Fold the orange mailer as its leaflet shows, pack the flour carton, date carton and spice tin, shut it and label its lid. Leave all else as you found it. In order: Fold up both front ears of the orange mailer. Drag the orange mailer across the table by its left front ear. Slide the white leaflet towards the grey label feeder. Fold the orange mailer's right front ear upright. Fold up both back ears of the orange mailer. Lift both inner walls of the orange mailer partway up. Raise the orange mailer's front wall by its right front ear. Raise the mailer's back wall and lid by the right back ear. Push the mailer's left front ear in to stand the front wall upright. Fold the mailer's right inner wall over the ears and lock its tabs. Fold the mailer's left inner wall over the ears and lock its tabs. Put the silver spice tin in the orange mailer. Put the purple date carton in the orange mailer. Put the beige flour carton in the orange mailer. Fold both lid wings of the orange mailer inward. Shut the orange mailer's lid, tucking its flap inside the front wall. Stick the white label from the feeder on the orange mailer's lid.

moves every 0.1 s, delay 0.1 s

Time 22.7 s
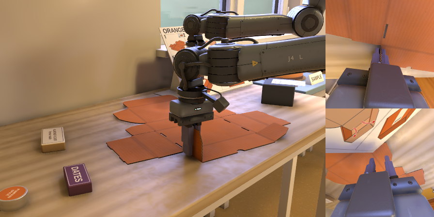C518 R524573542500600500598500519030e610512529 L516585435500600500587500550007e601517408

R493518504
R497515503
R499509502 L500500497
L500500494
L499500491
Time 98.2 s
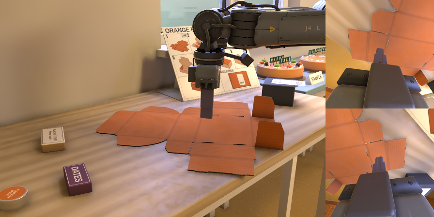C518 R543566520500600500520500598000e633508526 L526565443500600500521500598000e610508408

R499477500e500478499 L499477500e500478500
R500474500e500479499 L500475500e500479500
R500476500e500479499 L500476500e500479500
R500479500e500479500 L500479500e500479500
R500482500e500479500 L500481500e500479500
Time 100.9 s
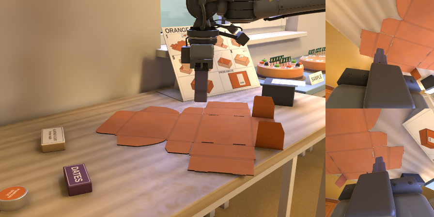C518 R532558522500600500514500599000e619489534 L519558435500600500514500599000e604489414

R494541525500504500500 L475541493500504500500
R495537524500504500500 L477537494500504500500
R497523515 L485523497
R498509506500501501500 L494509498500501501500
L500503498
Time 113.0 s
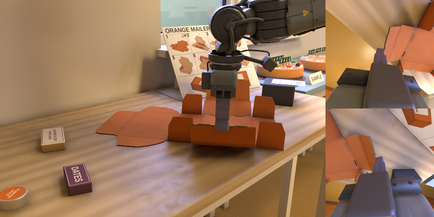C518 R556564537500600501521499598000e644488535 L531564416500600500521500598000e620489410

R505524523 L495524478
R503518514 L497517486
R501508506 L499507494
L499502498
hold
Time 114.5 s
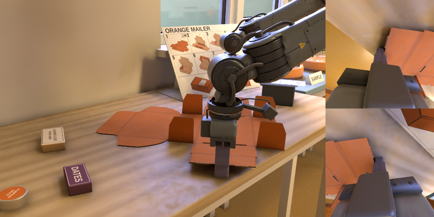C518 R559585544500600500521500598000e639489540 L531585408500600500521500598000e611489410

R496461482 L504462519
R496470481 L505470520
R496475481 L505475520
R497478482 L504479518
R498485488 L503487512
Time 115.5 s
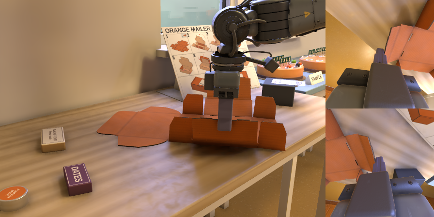C518 R557565533500600500521500598000e645488535 L533564419500600500521500598000e621489411

R491474461499499500500 L509475539
R489476451497499501500 L511476549503500499500
R489484448495500501500 L512485552505499499500
R489493449495500501500 L511494551505500499500
R491497455495500501500 L510498545505501499540
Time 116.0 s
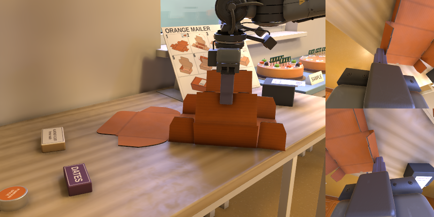C518 R551555508499600495520506598000e640489531 L538555444501600505520495598000e623489413

R497484473498498500500 L506484528502502500540
R504469491502495500500 L503469512499505501540
R509477498503489500500 L501477506500510502540
R515494499501484500500 L502493510502515502540
R518503498500482500500 L503502512502518502540
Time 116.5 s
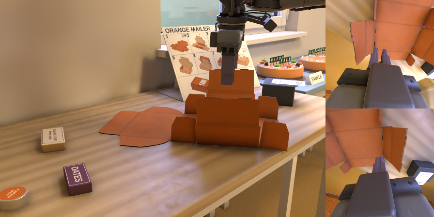C518 R554546501499600495505505600000e641489531 L540546453500600507535493594028e623489413

R517503498500482500500 L502503511502518502540
R516502498501482500500 L502502510503518502540
R517503498501482500500 L503502511503518502533
R518503498500482500500 L503502512503518502500
R517503498500482500500 L502502511502518503500
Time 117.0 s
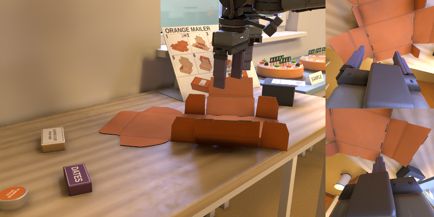C518 R564548500500600496470504595000e648488534 L541547459499599512565491576090e625489417

R517503498501482500500 L502502511502518503500
R517502498501482501500 L502502511503518502500
R516502498500482501500 L503502511503518502500
R517503498500483500500 L503503511502518502500
R517503497501483500500 L503502510502517502500
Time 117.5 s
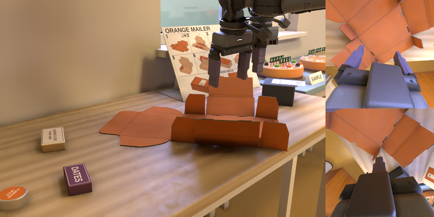C518 R573549499500600497440502580000e653486539 L543549465500599517587492548090e625488420

R516502497501482500500 L502502511503517503500
R517502498500482500500 L503502512503518503500
R517503497500482500500 L503502511502518502500
R517503498501482500500 L503502511502518502500
R516502498501482500500 L502502511503518502500
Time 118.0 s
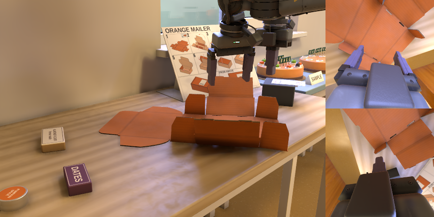C518 R582550498501600499416501555000e656485546 L544550472501598521599495516090e625488423

R517502498500482500500 L503502510503518502500
R516503498500482500500 L503502511503517502500
R516503498500483501500 L503502511502517502500
R514502497500485501500 L502501510502516502500
R509501499501490500500 L502501506502510502500
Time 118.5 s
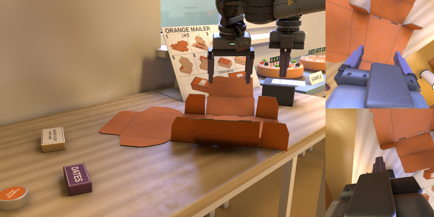C518 R591552497500600500404500527000e656483553 L546551477505597524599499485090e623488426

R504501499 L501501502501504501500
hold
R500500500
hold
hold
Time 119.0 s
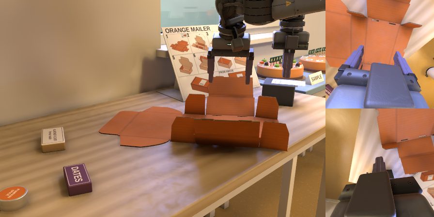C518 R592552496500600500402500521000e655483555 L546551478505597525598500479090e622488427

R500512499 L500516500
R500525499 L501532500
R499529499 L501538498
R500529499 L501537499
R500529499499500500500 L501537499
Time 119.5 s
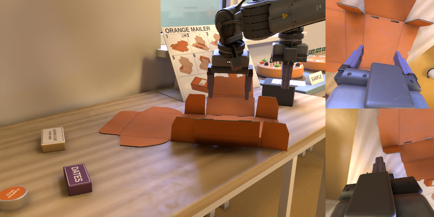C518 R592564496500600501402500522000e646483561 L546566478506597525598500479090e616489420

R500529500 L500537499
R500528499e480501503 L501537499
R501526499 L501535499
R500518500 L500524499
R500509499 L500514499
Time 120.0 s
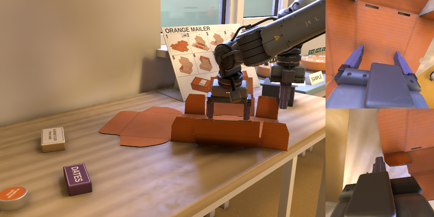C518 R592577496500600500402500522000e638484563 L547584478506597525598500479090e609489418

R500504499 L501509500
R500504500 L501511500
R496502502 L501512500
R492499502
R490498503
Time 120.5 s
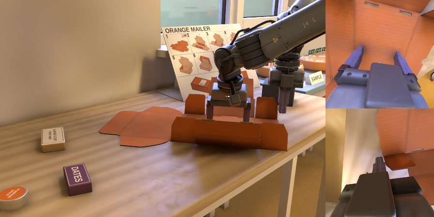C518 R591580495500600500402500521000e636484562 L547585478506597525598500479090e607488419

R491497503
R487491504
R484485505
R482483505
R479483505
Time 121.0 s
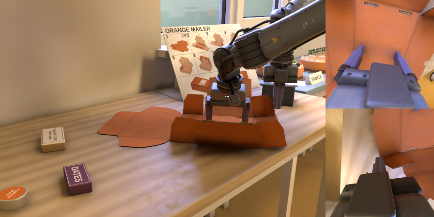C518 R586575497501600500402501521000e637485559 L546585478505597525598500480089e607489419

R477485505500501500500
R476488505500501499500
R475492506499500499500
R474496506499500498500
R474501507500500497500
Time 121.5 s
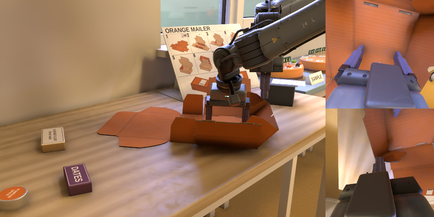C518 R575568499505600499402505521000e638487549 L546585478505597525598500480089e607488419

R475505507499500497500
R476509507499500497500
R479508507
R491490503501500502500
R496471501502501508500
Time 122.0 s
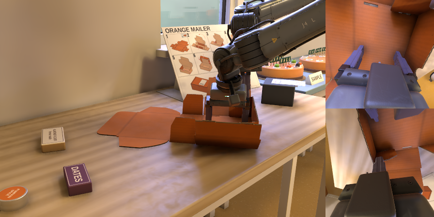C518 R564567501508600498403508521000e631489541 L546585478505597525598500480089e607489419

R483472504502500508500
R465485509501500504500
R453495511
R454500511
R454501511
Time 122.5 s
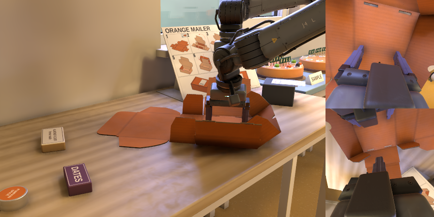C518 R545560505501600500402501522000e620488539 L546585478505597525598500480089e607489419

R453501512
R453501512
R453501512
R455504511
R459509510
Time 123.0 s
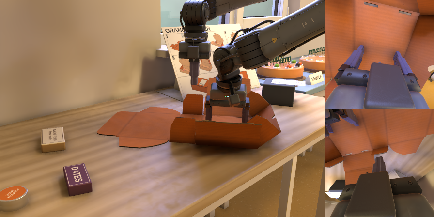C518 R519561511501600500402501522000e595481540 L546585478505597525598500480089e607489419

R475521506
R491533502
R501540501
R503537501
R507523500
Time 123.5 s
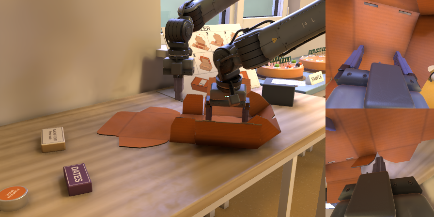C518 R512576512501600500402501522000e583474537 L546585478505597525598500480089e607489419

R510507499
R511500498
R513499498
R516495497
R519491496
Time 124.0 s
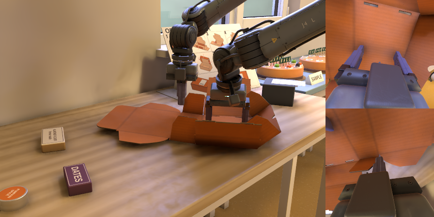C518 R515576512499600500403499522000e587477538 L546585478505597525598500480089e607489419

R522489495
R524489495500499499500
R526491495500499501500
R527493495501500503500
R528496495502500505500
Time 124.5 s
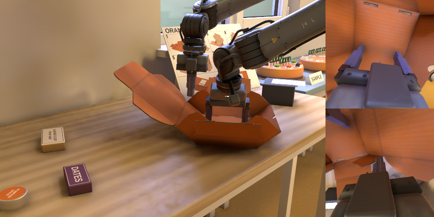C518 R524569510494600501403494522000e601483544 L546585478505597525598500480089e607489419

R528499494502499507500
R529502494502499508500
R530505494501500507500
R526508494501500505500
R520508495501499504500
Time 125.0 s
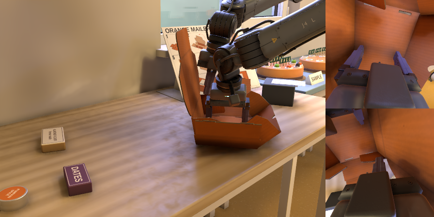C518 R536568507479598505405479522000e613484556 L546585478505597525598500480089e607489419

R517508497501499503500
R517508497501500502500
R515508498500500501500
R513508498500499499500
hold
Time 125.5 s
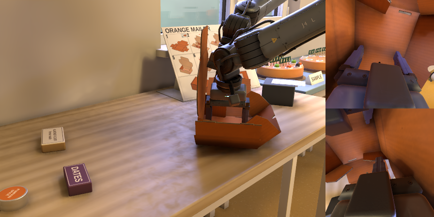C518 R539569506472596505406472522000e615483561 L546585478505597525598500480089e607489419

hold
hold
L503492493494502501500
L502471487488501503500
L500454485486500504500
L501453483486499503500
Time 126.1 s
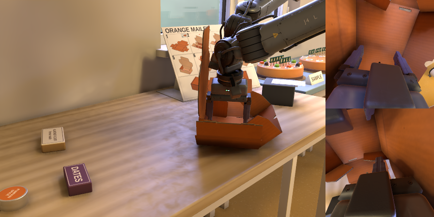C518 R541569506473596505406473521000e615483561 L546577474503599513598500480090e610489413

L509464473490499502500
L516476462494499501500
L521486455
L522490455
L522496456
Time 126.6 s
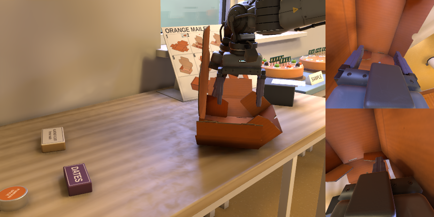C518 R541569506474596505406473521000e615483561 L552562456500600500598500481090e624488400

L519502460
L512517476
L503528492
L493521500
L489508502
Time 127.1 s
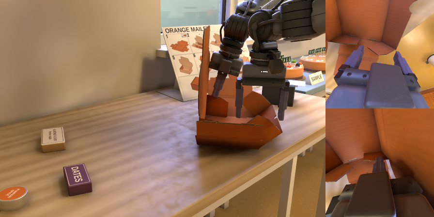C518 R541569506474596505406473521000e615483561 L558567443500600500598500481090e629486394

L487503503
L485502503500500500500
L482503504
L480504504
L480507504
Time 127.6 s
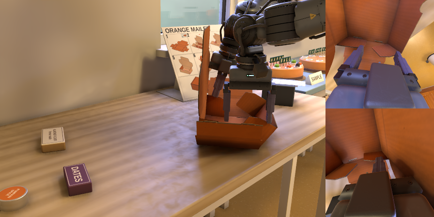C518 R541569506474596505406473521000e615483561 L551568444502600499598498481090e623488400

L480509504
L480511504501500503500
L482512503501500504495
L489511501
L498511500
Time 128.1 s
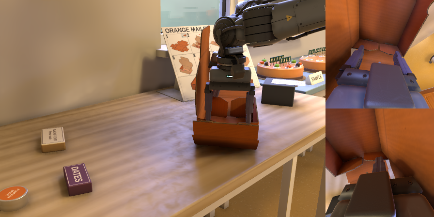C518 R540569506474596505406473521000e615483561 L539569447500600500598500480086e613489403

hold
hold
hold
hold
hold
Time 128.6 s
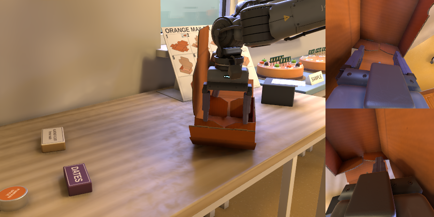C518 R540569506473596505406473521000e615483561 L539569447500600500598500480086e613489403

R512493501499502499540
R518481501498505500540
R520475503497511501540
R519474503495516502540
R521477503494518502534
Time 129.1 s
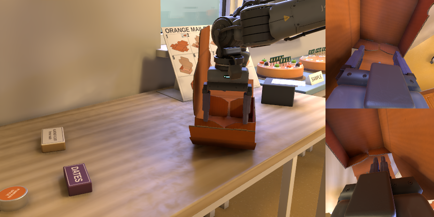C518 R546562506473596505409473530016e622483564 L539569447500600500598500480086e613489403

R520478504495518503500
R516483510495518503500
R512490515494518503500
R508495520494518503500
R506498524494518503500
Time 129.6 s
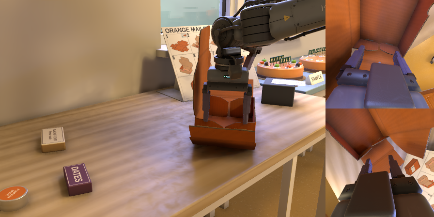C518 R556552511470595504428475565050e637480572 L539569447500600500598500480086e613489403

R505501526495518503500
R505501525495518503500
R504500525494518503500
R505500526494518503500
R505500526494518503500
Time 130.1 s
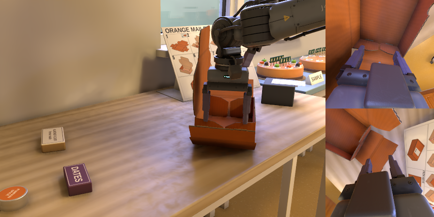C518 R559552525466594504456480588050e650476574 L539569447500600500598500480086e613489403

R505500526495518503500
R505500525495518503500
R504501525494518503500
R503505523494518503500
R502511520495518503500
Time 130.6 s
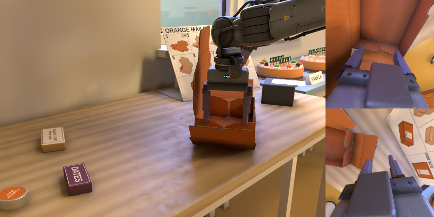C518 R561552539463592506490489599050e661474572 L539569447500600500598500480086e613489403

R498524512495517503500
R494535504495516502500
R491532495496514502500
R491521489497511502500
R493503482498506501500
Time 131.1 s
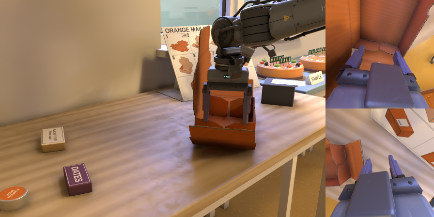C518 R558566541461592509520499598050e658480562 L539569447500600500598500480086e613489403

R493488474
R492484470
R492487469
R492490467
R492494467
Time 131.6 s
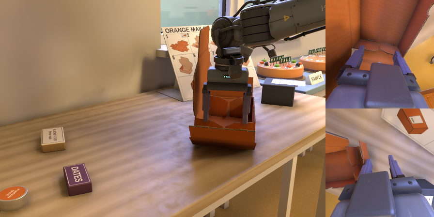C518 R555560528461591509524500597049e653483558 L539569446500600500598500480085e613489403

R491498466
R492501467
R494503472
R494507474
R495513477
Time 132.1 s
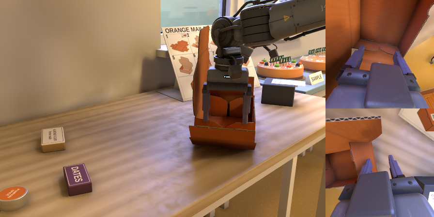C518 R551560512460591509524500597050e645486553 L539569446500600500598500480086e613489403

R496518480500500500497
R498522485
R498525487
R499531491
R500535493
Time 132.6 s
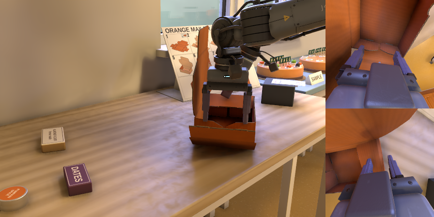C518 R548569503460591510524500597047e639488544 L539569446500600500598500480087e613489403

R501534498
R501529502500500500487
R502517505
R502506504500499500464e498501504
R502501507
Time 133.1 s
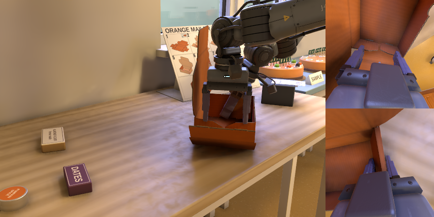C518 R548584502460591509524501597035e636489537 L539569447500600500598500481087e613489403

R501500503
R500500500
hold
hold
R500500500500500500500
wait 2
R501502500501500504509
R501503500502500508500
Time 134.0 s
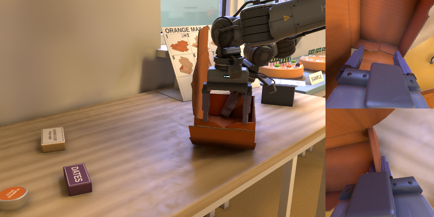C518 R549584504461591509524500597013e636489540 L539569447500600500598500481086e613489404

R501506500503500511500
R502508500503500512500
R504510499503500510500
R505513499502500507509
R506513499502500505500
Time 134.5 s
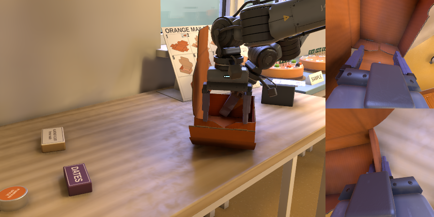C518 R548584504452587511524501597014e637489540 L539569447500600500598500481086e613489403

hold
hold
R505511499502500504490
R504508499501500503500
R503505500501500502500
R501503500501500501500
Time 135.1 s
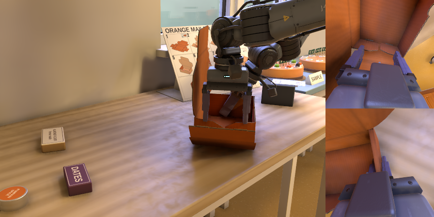C518 R548584504452587510524501597015e637489540 L539569447500600500598500481086e613489403

R501503500
R501503500500500502493
R501503500500500502493
R501503500500500502494
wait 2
R502506499501500503500
R503508499501500504500
R504511499502500505500
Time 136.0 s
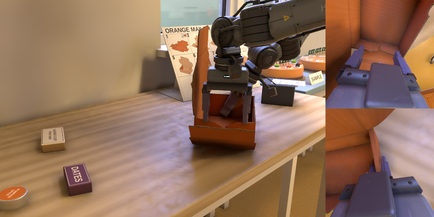C518 R548584504453587511524501597013e637489540 L539569447500600500598500481086e613489403

R506513499
R506514499502500506500
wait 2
R506514499502500505506
R506515499
hold
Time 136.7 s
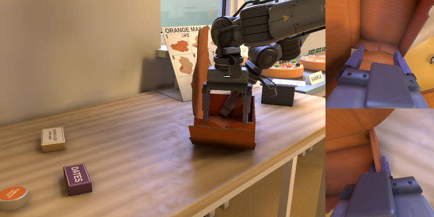C518 R548583504452587511524500597013e637489539 L539569447500600500598500481086e613489403

hold
hold
R506516499502500504506
R506517499
hold
hold
R507518499
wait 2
R505513499
R503508499501500502500
R502503500500500501500
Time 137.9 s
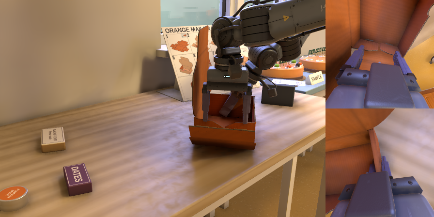C518 R548584504452587511524501597014e637489539 L539569447500600500598500481086e613489403

R500499500500500501500 L501510500501499502506
R499498500
R499499500500500502506 L502509500
R499499500
L503509499
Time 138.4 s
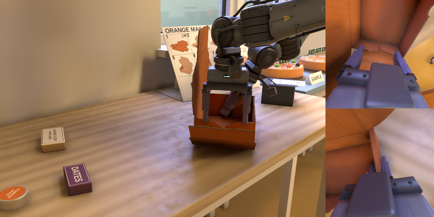C518 R548583504453588511524501597014e637489540 L539569447499600500598501481088e613489403

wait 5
R501501501
hold
hold
R501501500500501502510 L504507500
R501501500500501502506 L503505500
L502503500
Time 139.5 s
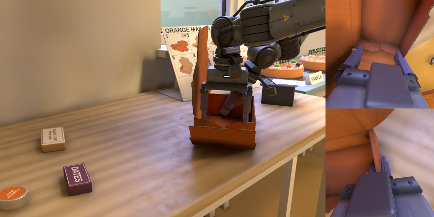C518 R547583504453588511524501597014e637489540 L538569447499600500598501481091e613489403

R501501499 L501502500
R501502499501500501500 L501500500
L500499500
L500500500500500501500
L500501500
